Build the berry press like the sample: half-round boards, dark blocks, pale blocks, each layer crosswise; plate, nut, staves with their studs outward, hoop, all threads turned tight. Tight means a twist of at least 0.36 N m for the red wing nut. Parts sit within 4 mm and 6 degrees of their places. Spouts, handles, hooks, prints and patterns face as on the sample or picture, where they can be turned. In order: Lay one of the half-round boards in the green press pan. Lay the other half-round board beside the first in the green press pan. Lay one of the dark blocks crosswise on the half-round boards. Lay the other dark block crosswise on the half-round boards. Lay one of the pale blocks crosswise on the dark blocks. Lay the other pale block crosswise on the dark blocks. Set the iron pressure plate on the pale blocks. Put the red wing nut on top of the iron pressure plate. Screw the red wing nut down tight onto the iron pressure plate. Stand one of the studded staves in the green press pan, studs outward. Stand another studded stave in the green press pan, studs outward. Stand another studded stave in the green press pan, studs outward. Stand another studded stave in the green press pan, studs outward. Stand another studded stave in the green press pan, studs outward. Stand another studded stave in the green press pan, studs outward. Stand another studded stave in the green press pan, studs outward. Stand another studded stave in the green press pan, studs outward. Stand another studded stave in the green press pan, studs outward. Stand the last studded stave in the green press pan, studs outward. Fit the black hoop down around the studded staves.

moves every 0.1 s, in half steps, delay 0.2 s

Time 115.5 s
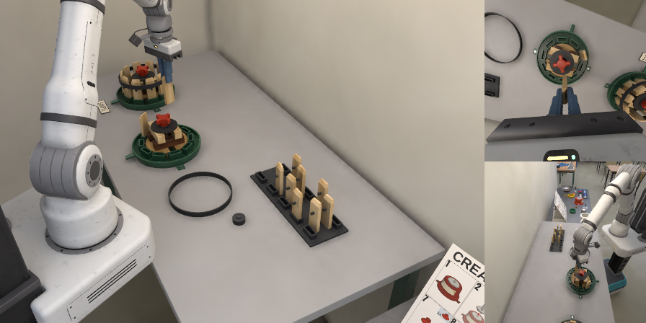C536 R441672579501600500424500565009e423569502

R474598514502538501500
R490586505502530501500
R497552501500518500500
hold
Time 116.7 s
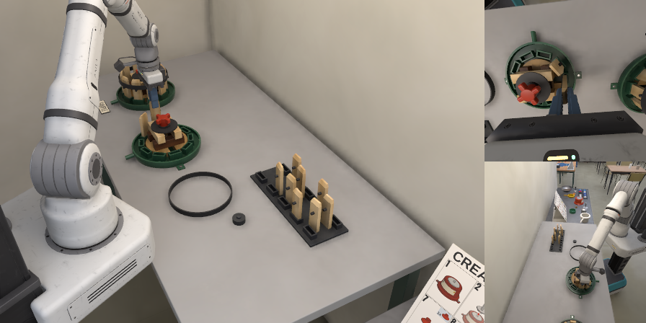C536 R427699587500600500455500589009e419582516

R498518499500500500510
R498510499498500499509
R500504500
hold
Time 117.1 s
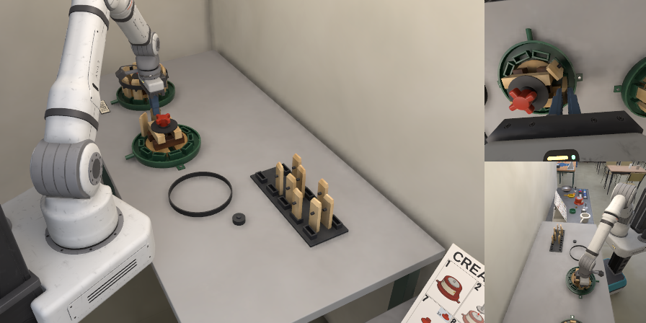C536 R427704587500600501455499589011e420584518

hold
hold
hold
hold
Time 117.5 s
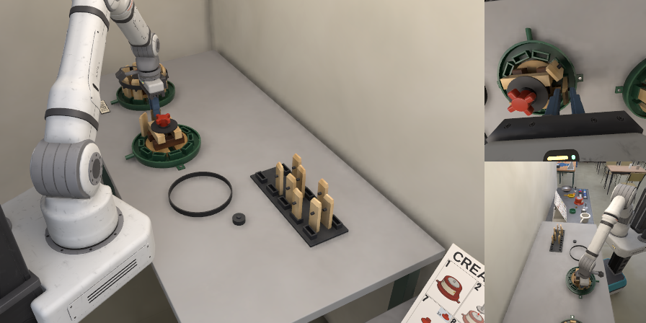C536 R427705587500600500455500589018e419585519

R500468500
R505440496500498500506
R528430475500488500500
R557448453500476500500
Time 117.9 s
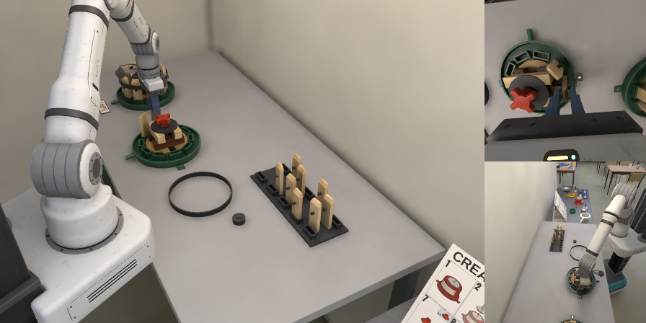C536 R427701587500600500455500589018e419584518

R578470438500468500500
R585486431500464500500
R587498428500462500500
R588502426500462500500
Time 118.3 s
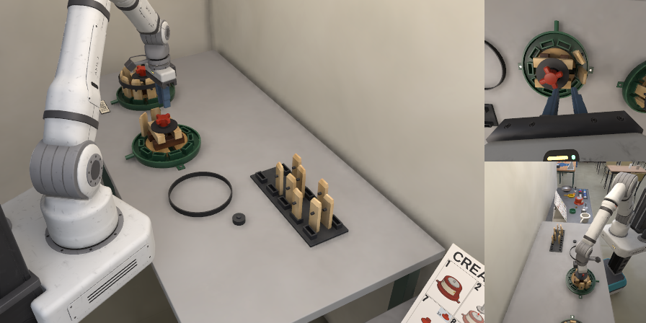C536 R439692578500600500440500580024e424575509

R590504427498462499500
R589504429498462499500
R588504431500462500500
R587506428500462500500
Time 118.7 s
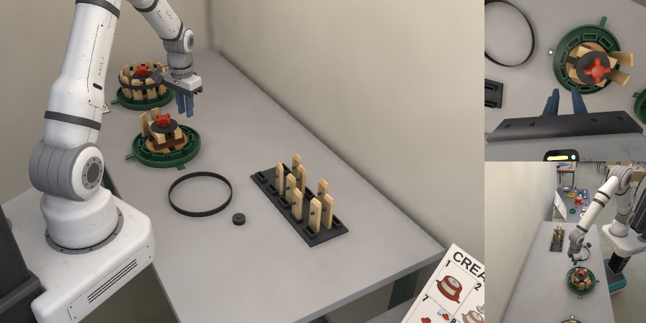C536 R455692565500600500423500564024e432570501

R588506426498462499500
R589504429499462497500
R589504429500462500500
R587504428500462500500
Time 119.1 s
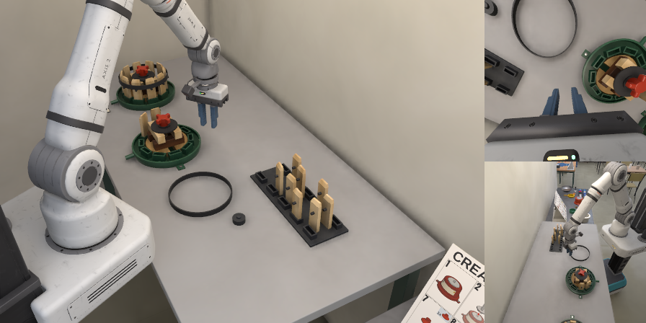C536 R475694548500600500408500539024e441568495

R587506428498462499500
R587506428499462497500
R589504429501462498500
R589504429500462500500
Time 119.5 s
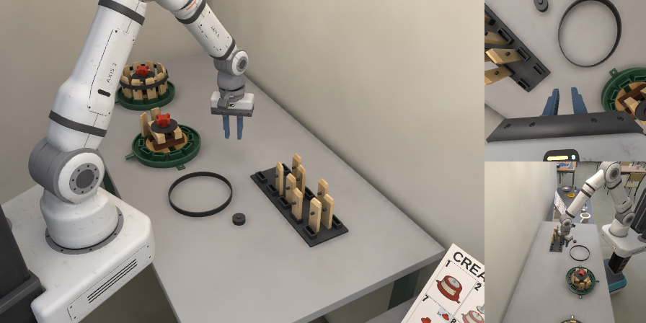C536 R491695535500600500401500516024e450568488

R589504429498462499500
R586504429498462499500
R577504436500466500500
R564504449500472500500
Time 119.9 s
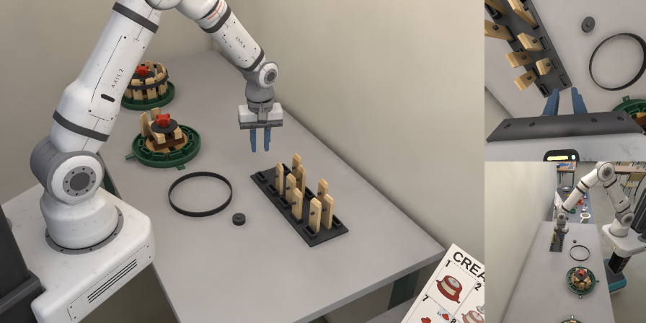C536 R511696519500600500401500486024e460570481

R538502470
R512500489499494497500
hold
R499500502
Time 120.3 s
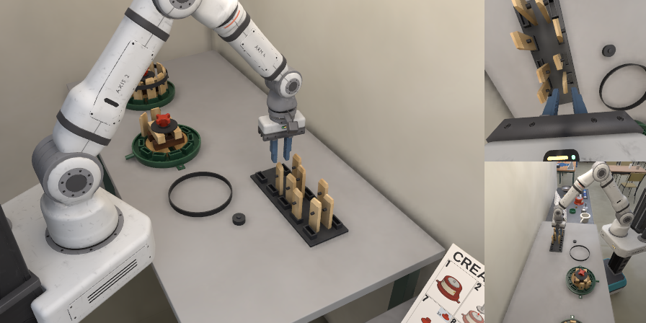C536 R522696510500600500404500471024e467572476

R500504500
R500522500
R497540501
R497546501
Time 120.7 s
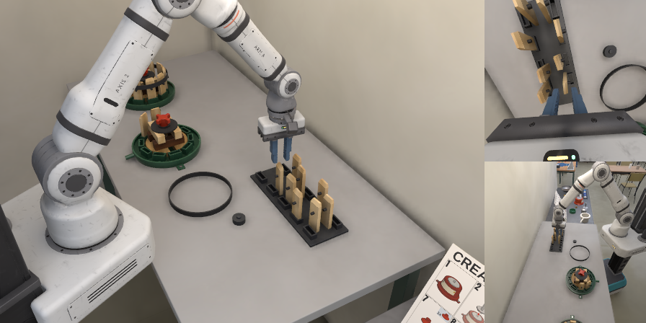C536 R522697510501600500405501470024e467572476

R500538500
R500522500
hold
R500500500
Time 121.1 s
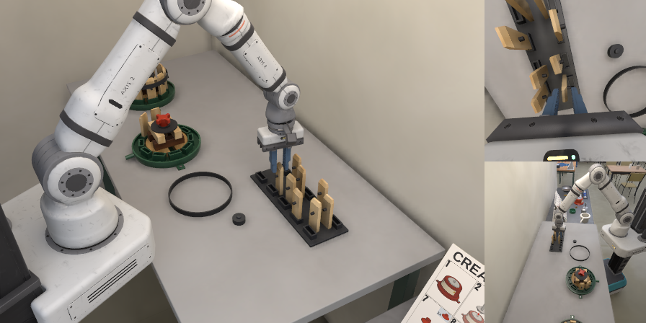C536 R522705510501600500405500470024e470576479

R500498500500502500477
hold
R500500500
hold
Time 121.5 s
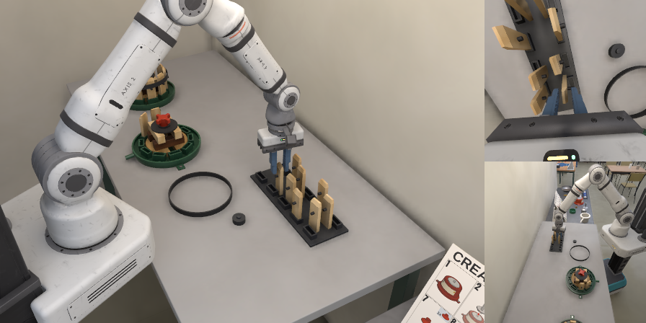C536 R522706510501600500404501471024e471577479

hold
hold
hold
hold
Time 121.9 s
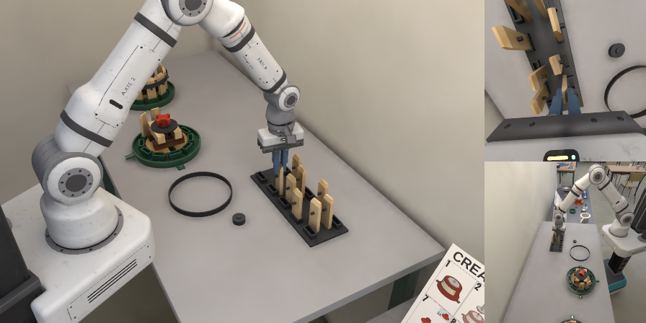C536 R522706510501600500404501471009e471577479

R500474500
R494450501
R468438517
R435446534500502500500
R414456549500504500500
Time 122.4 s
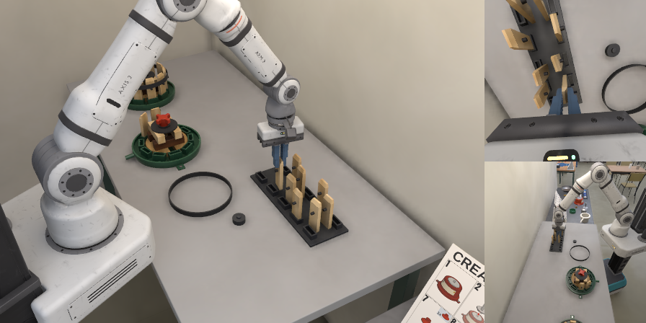C536 R521699511501600500404501471009e468574478

R404466552
R401472553501504503500
R401474553501504503500
R400474552499504502500
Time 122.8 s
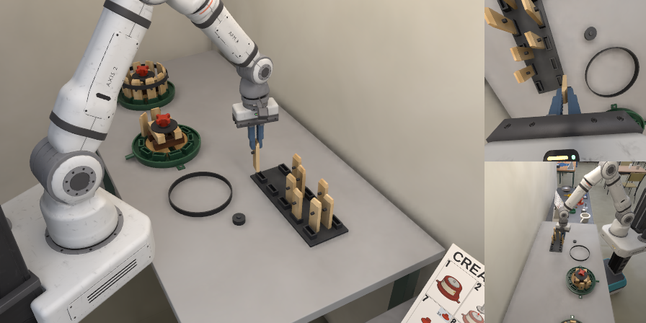C536 R503691520501600500404501473009e456566479

R399474554500504500500
R400474555500504500500
R400474555502504501500
R401476553502504501500
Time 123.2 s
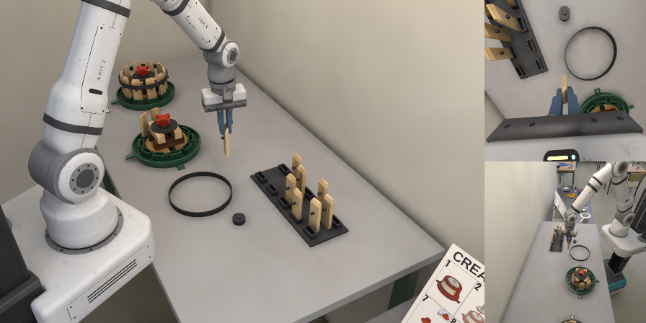C536 R483686531501600500403501476009e444562481

R401474553502504501500
R400474555499504502500
R400474555499504502500
R400476555500504500500
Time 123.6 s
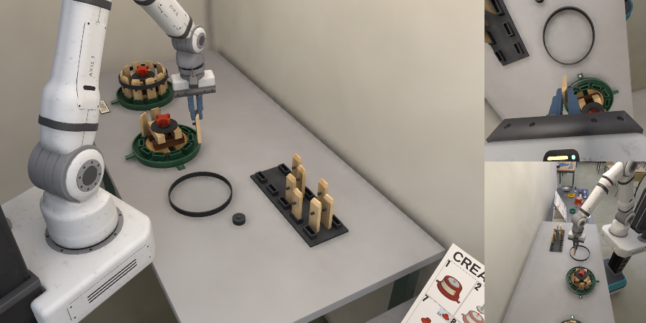C536 R463681542501600500402501479009e433559482

R401476553502504501500
R400478555502504501500
R400484555501504503500
R401504553499504502500
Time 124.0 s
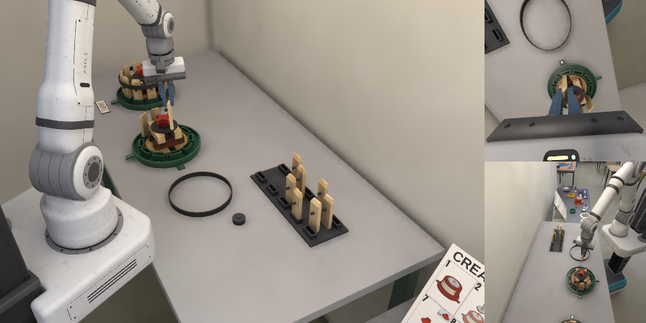C536 R443676553501600500402501482009e424558484

R406526549500504500500
R423560541500504500500
R443582532
R468590517
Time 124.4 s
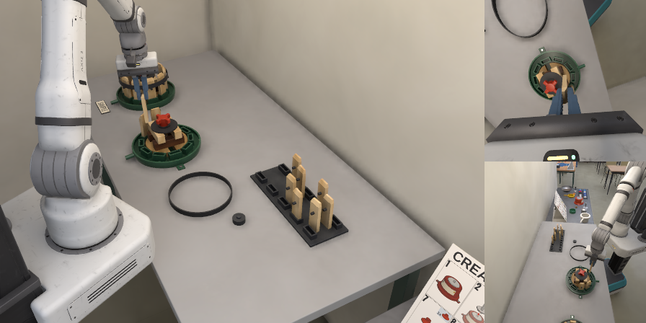C536 R425677562501600500401501484009e417561491

R485580509
R494548501
R500518500
R501500498
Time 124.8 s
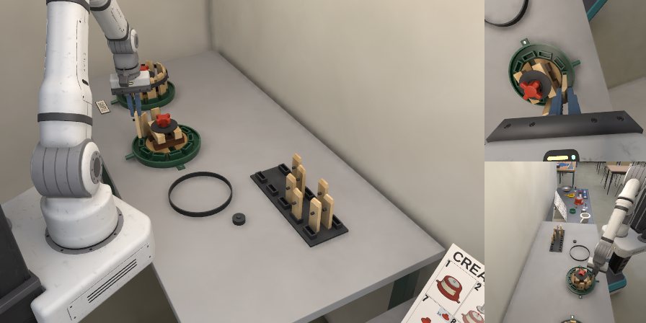C536 R417695567500600500401500485009e414569503

hold
hold
hold
R500516500
R502530501501498503500
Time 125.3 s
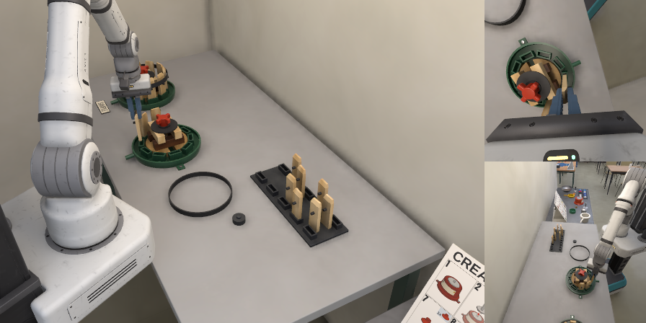C536 R417696567500600500401500485009e414570504

R502538501
R502534501
R499526497
R498516499500500500510
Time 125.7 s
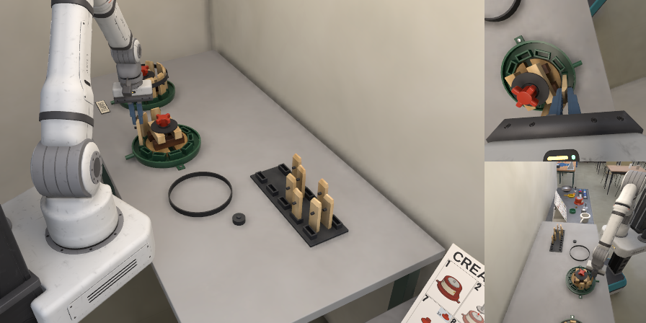C536 R417702567499600500401499484009e414572507

R500508500500500500509
R500504500
R500502500
hold
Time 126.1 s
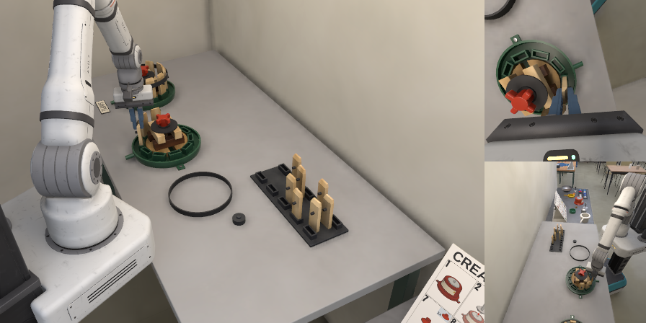C536 R417705567499600500401499484014e414574509

hold
hold
hold
hold
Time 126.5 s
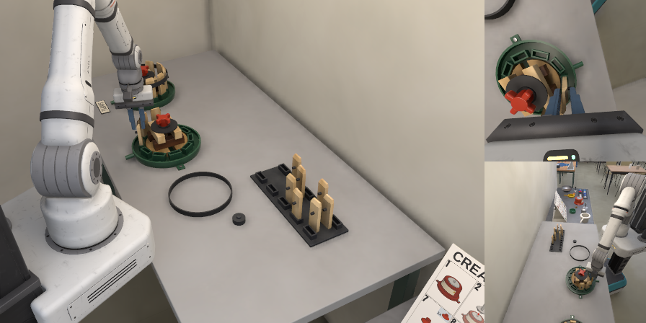C536 R417705567499600500401499484018e414574510

hold
hold
hold
hold
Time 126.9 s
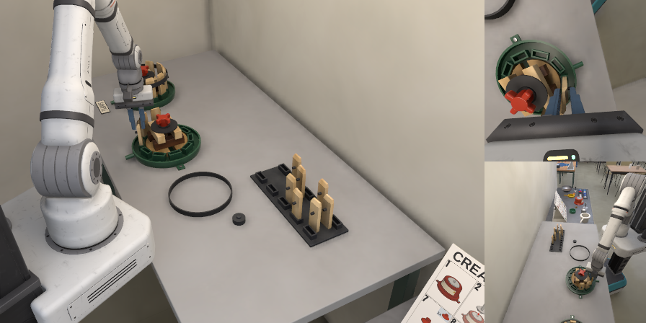C536 R417705567499600500401499484018e414574510

hold
R500468500
R507438497500498500506
R538430486500496500500
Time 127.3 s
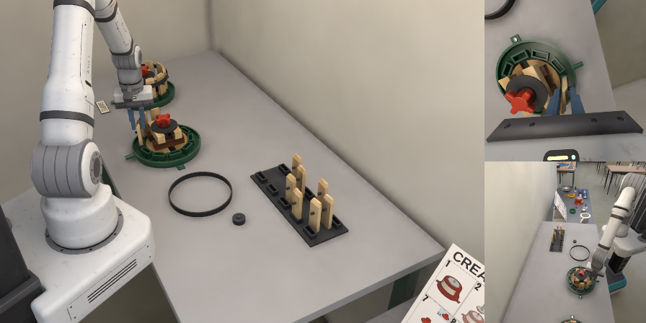C536 R417705567499600500401499484018e414574510

R572448470500494500500
R599472461500494500500
R606488457500492500500
R610500455498492499500
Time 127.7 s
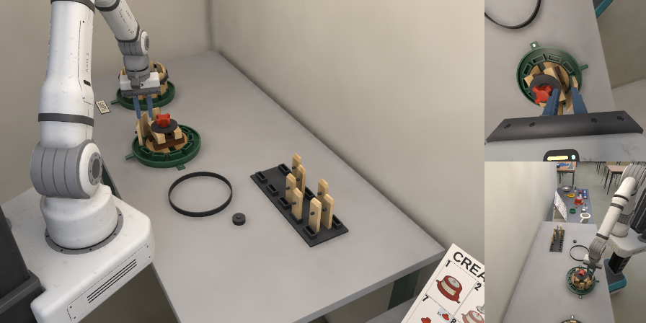C536 R427693564499600500402499481024e418568502

R609504456498492499500
R609506456501492498500
R609504456501492498500
R609504456501492498500
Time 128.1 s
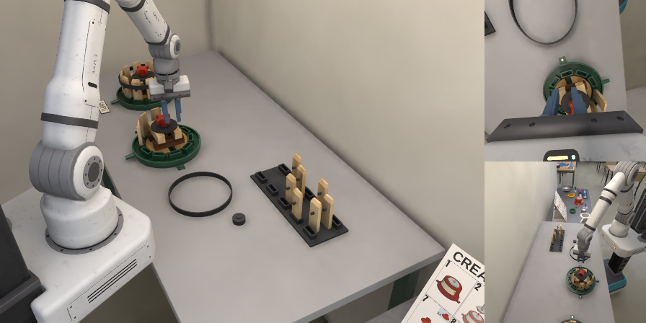C536 R449693554499600500403499476024e428566496

R609506456498492499500
R609506456498492499500
R609504456498492499500
R609504456501492498500
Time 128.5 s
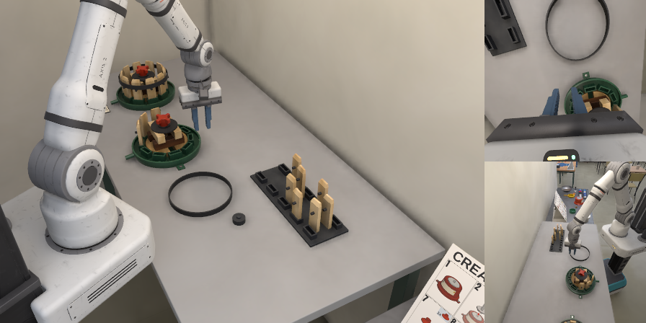C536 R471694545499600500405499470024e439566492

R609504456501492498500
R608506455501492498500
R608506455498492499500
R608506455498492499500
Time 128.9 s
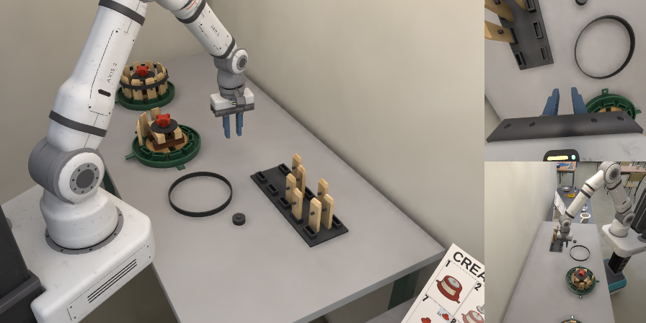C536 R490694538499600500406500466024e450569489

R609506456501492498500
R609504456501492498500
R606504457501492498500
R596504462498492499500
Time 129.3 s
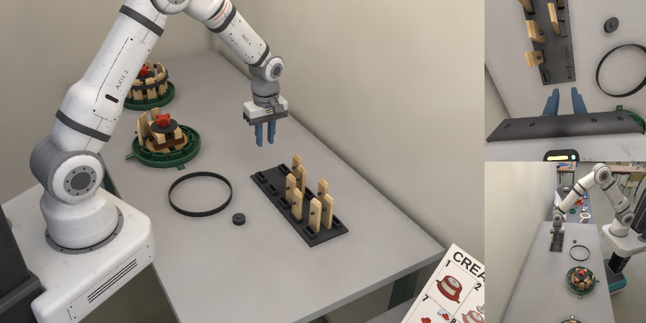C536 R515696527500600501409500460024e462573485

R577504469498494499500
R547502483
R517500492
hold
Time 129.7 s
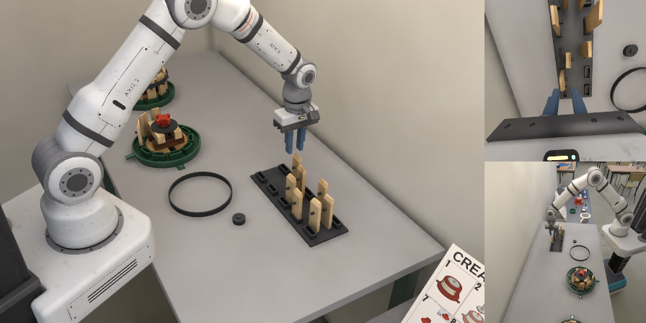C536 R532696521500600500411500455024e472579482

hold
R500522500
R498540499
R498548499
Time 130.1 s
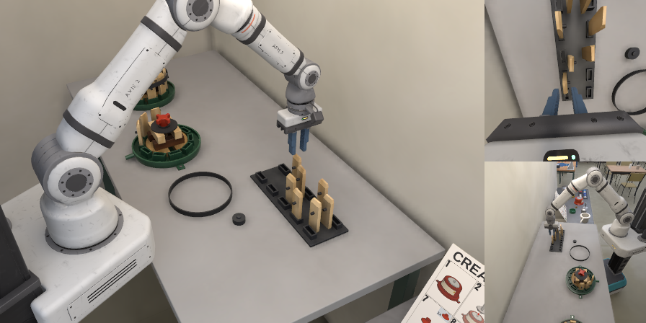C536 R534697520500600500411500455024e473580481

R500536500
R498522499
hold
hold
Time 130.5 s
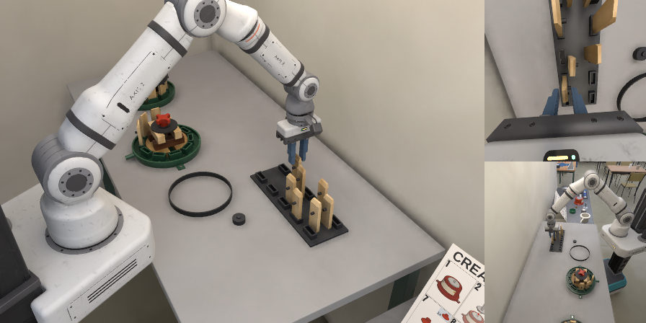C536 R534705520500600500411500455024e476584483

R500500500500500500477
hold
hold
hold
hold
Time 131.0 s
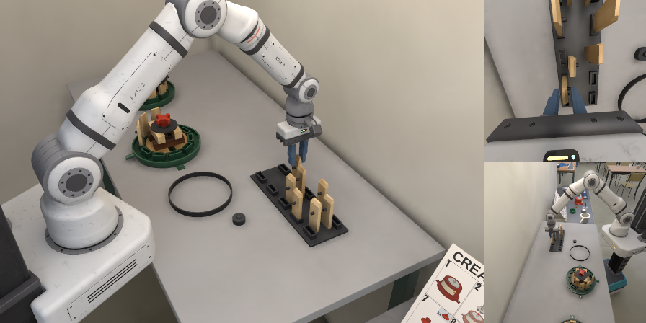C536 R534706520500600500411500455018e477585484

hold
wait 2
R500474500
R496450502500502500500
R479442515501514498500
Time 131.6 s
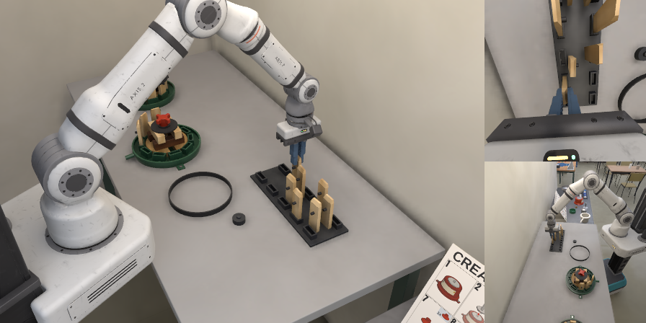C536 R534706520500600500411500455009e477585484

R457456529500526500500
R443470544500536500500
R438478548500538500500
R434484548502540501500
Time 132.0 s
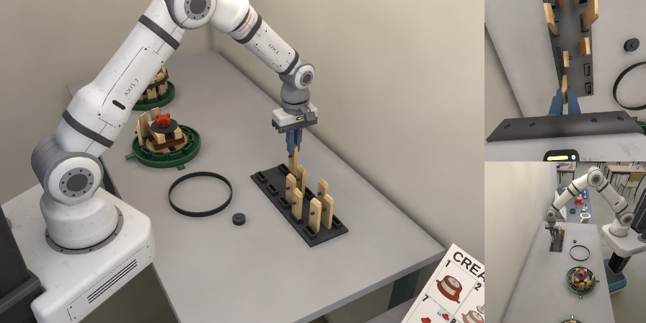C536 R530696522501600500407501463009e471579483

R434486548502540501500
R434488548499540502500
R435488549500538500500
R434488548500538500500
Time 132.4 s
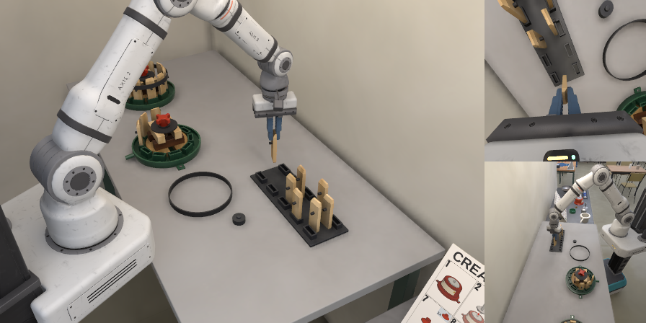C536 R517693532501600501400501490009e463575486

R434488548500540500500
R434488548500540500500
R434488548502540501500
R435488546502540501500
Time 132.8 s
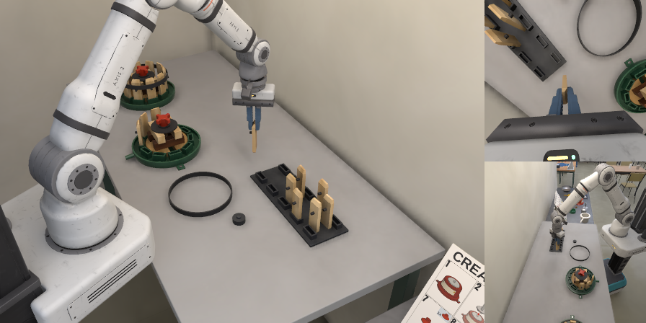C536 R505691541501600500401501514009e455572490

R436488547501540503500
R435488549499540502500
R434488550500540500500
R434488548500538500500
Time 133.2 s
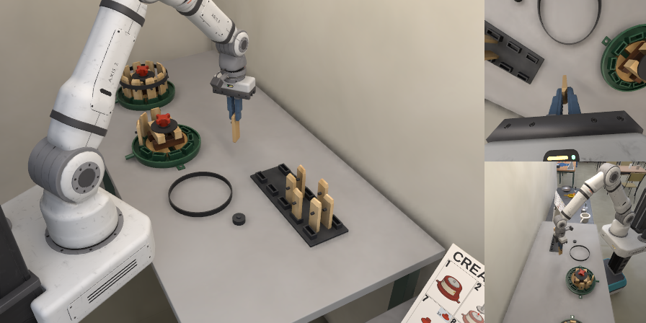C536 R490688552501600500411500545009e448571494

R434488548500538500500
R434488548500540500500
R434488548502540501500
R435488546502540501500
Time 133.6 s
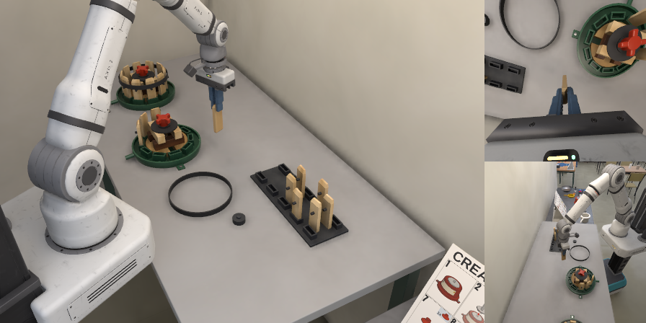C536 R477686562501600500426501567009e442571498

R436488547500540500500
R435488549500540500500
R432490549500540500500
R434492548502540501500
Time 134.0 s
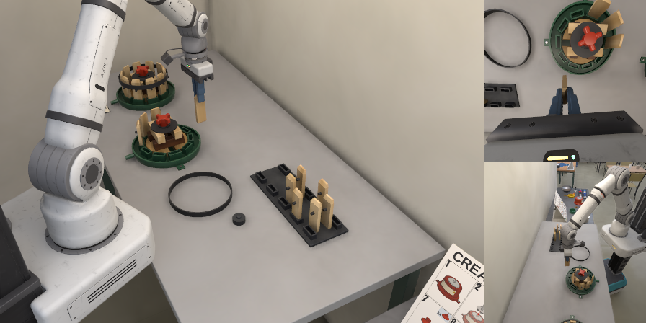C536 R464683571501600500448500585009e435571502

R434494548502538501500
R434498548500538500500
R436506547500540500500
R451532535500540500500
